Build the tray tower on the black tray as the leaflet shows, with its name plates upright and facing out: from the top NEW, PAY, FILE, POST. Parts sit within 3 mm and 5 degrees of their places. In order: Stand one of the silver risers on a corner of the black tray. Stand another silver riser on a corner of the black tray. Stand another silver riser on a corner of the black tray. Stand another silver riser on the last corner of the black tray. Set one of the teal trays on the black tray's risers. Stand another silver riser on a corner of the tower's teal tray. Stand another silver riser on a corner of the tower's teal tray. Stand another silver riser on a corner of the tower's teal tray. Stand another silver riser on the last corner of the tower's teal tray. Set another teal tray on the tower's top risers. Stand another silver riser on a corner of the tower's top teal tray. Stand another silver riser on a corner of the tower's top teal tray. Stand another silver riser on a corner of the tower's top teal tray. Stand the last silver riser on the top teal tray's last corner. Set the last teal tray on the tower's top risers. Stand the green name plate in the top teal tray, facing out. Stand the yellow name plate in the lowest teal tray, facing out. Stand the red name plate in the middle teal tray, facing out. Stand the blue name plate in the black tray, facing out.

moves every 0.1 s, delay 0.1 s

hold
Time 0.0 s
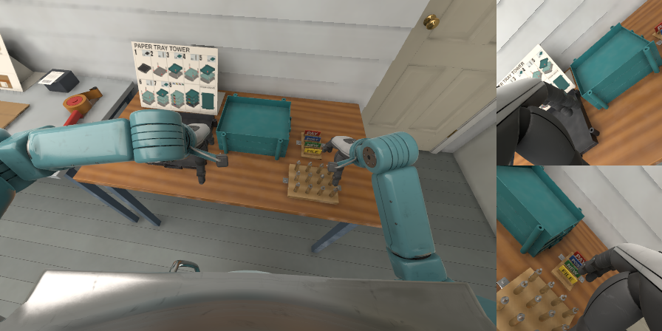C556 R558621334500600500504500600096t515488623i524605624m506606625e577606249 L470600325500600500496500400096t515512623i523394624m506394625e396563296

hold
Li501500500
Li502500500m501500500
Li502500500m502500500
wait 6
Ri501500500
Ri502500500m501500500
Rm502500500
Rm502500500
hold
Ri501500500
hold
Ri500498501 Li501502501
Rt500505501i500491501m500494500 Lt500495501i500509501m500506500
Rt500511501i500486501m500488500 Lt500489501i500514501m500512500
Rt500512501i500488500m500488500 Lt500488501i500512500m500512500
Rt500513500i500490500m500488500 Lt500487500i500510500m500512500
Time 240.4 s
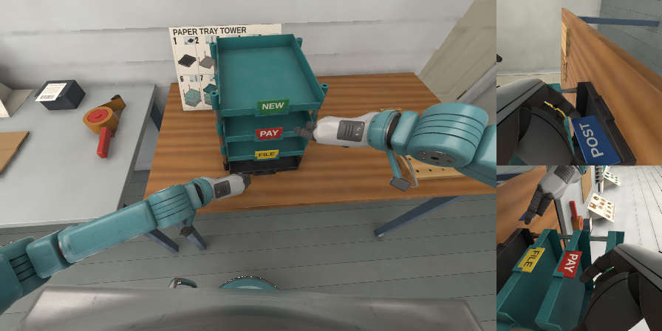C556 R540584332502570571401492511057t515497624i515596625m506543574e623557259 L487625326500570571401510490044t515493624i515412625m506456569e397594263

R512499501500503501500 L545507513
L544508514
R501500500 L536508518
L520507524
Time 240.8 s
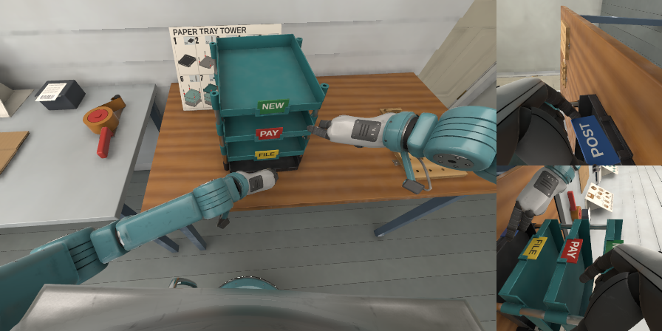C556 R545584332505570571402490516057t515497624i515596625m506543574e626554255 L507629331500570571401510490044t515493624i515412625m506456569e417600269

L507507523
L501510514
L499510506
hold
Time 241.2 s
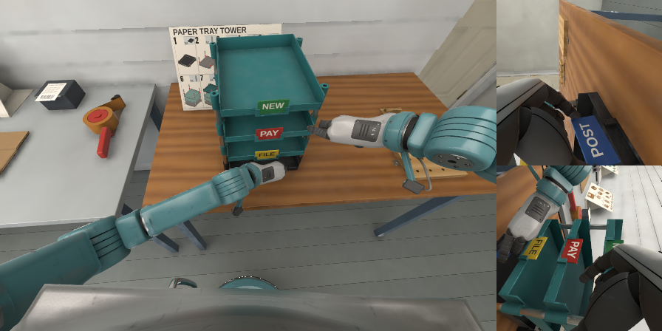C556 R546584332505570571402490516057t515497624i515596625m506543574e626554254 L513632340500570571401510490044t515493624i515412625m506456569e424599273

L500502500
hold
hold
L499500500
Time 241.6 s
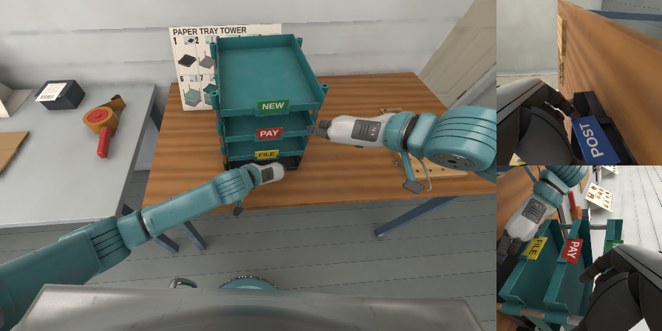C556 R545584332505570571402490516057t515497624i515596625m506543574e626554255 L513634340500570571401510490044t515493624i515412625m506456569e424600273

L499500502
L499500504
L499499504
L498499503
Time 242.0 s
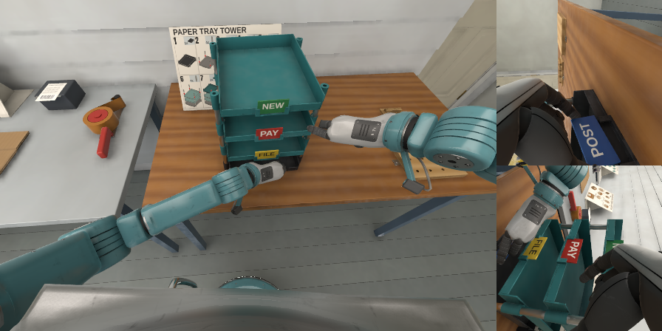C556 R545584332505570571402490516057t515497624i515596625m506543574e626554255 L513634341500570571401510490044t515493624i515412625m506456569e424599274

L496500501t501496500
L495501500
L494501499
L495500499
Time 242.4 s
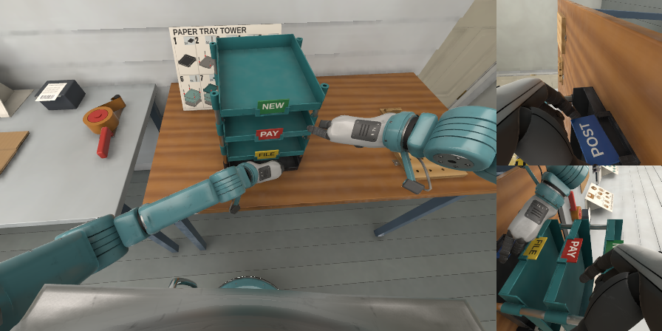C556 R545584332505570571402490516057t515497624i515596625m506543574e626554255 L511634341500570571401510490044t516494624i515412625m506456569e423599274

L497501500
L498503500
L498505500
L499506500499499501500
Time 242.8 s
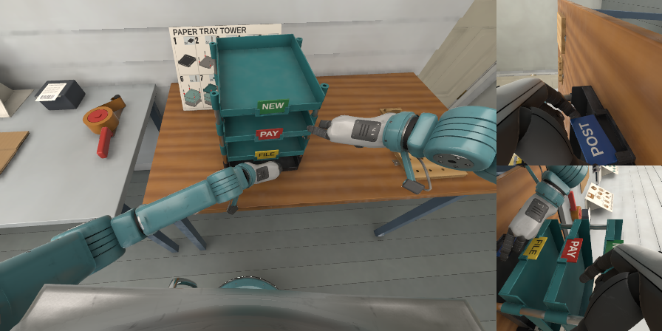C556 R545584332505570571402490516057t515497624i515596625m506543574e626554255 L510635341500570571401511490044t516493624i515411625m506456569e422599273

L501506500499499503500
L503506499499500505500
L503505499499500507500
L503504499499500507500
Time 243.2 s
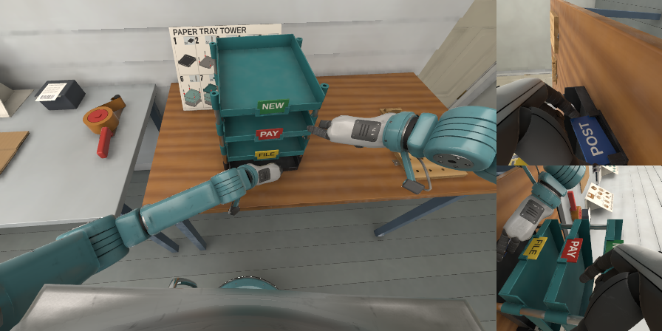C556 R545584332505570571402490516057t515497624i515596625m506543574e626554255 L510637341496571570401505489044t516492624i515411625m506456569e423599274

hold
hold
hold
Lt500499500i500502500
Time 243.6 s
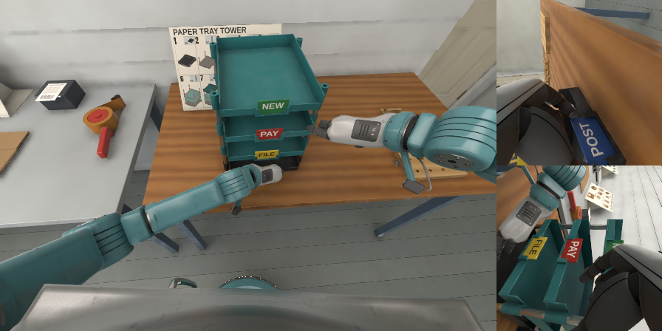C556 R545584332505570571402490516057t515497624i515596625m506543574e626554255 L511638341493571570401500489044t516493624i515411625m506456569e426599275

Lt500501500i500499500
hold
Lt500501500i500498500
Lt500502500i500498500
Lt500504500i500497500
Lt500508500i500494500m500500502
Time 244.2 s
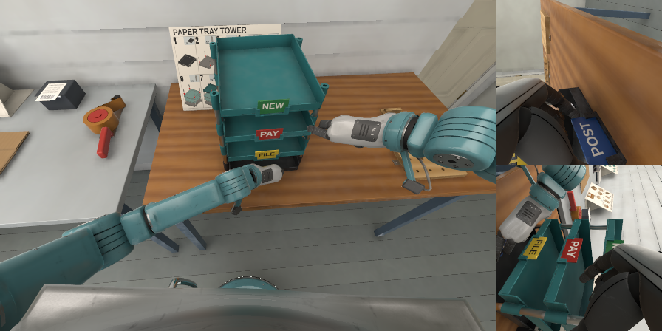C556 R545584332505570571402490516057t515497624i515596625m506543574e626554255 L511638341493571570401500489047t516495624i515409625m506456569e426599275

Lm500500504
Lm500500504
Lm500500503
Lm500500502
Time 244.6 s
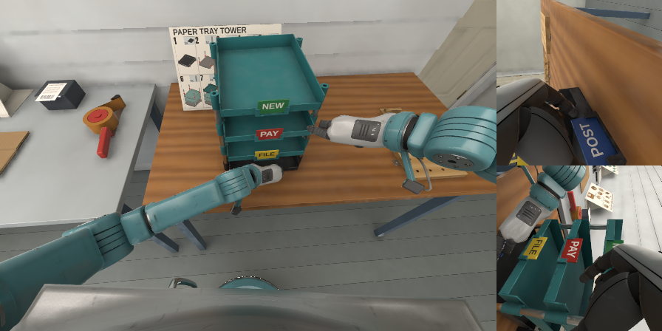C556 R545584332505570571402490516057t515497624i515596625m506543574e626554255 L511638341493571570401500489057t516502624i515404625m506456573e426599275

hold
L501496495
L502490487
L500484477
L497480469e489503491
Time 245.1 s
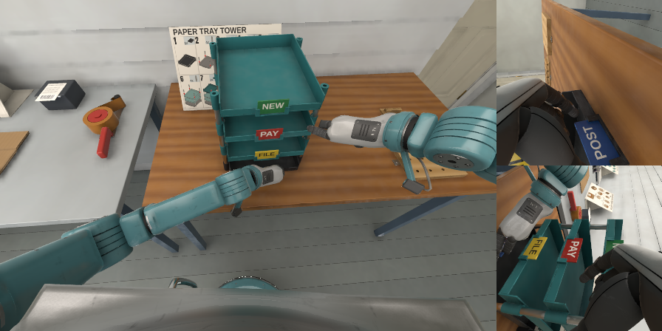C556 R545584332505570571402490516057t515497624i515596625m506543574e626554254 L511636338493571570401500489058t516502624i515403625m506456574e425599274

L491480465
L484483464
L482486467
L484489472
